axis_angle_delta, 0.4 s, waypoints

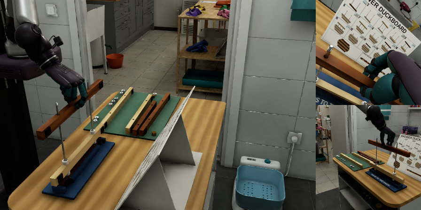R 499 -348 245, 1 1 -100, 100 -2 1, 13, tips 15 32 124, 24 60 125, 6 61 125, -10 43 56, -22 42 51. Base. Camera 1011 -1160 689, -26 86 -44, 96 28 0

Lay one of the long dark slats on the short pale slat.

position: 0.0 0.0 -8.0; rotation: -0.71 -0.50 -0.49 0.1; gripper: 0.0; thumb: 0.2 1.6 -0.5; index: -0.1 -0.8 -0.3; middle: -0.1 -0.6 -0.3; ring: 0.0 0.0 0.0; little: 0.1 -0.1 0.0
base: 0.0 0.0 0.0
